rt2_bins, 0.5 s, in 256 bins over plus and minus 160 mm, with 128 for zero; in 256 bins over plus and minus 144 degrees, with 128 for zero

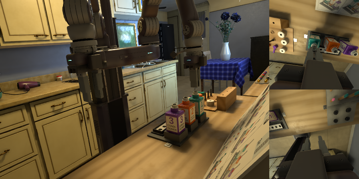R 285 -374 228, -1 1 -100, 1 -100 -1, 30. L 389 59 170, 1 0 -100, 1 -100 0, 11. Base. Camera 715 -634 347, -69 69 -23, 72 68 -11

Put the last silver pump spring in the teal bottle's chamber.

0 128 128 128 128 128 128 173 128 128 120 128 128 128 231 128 128 128
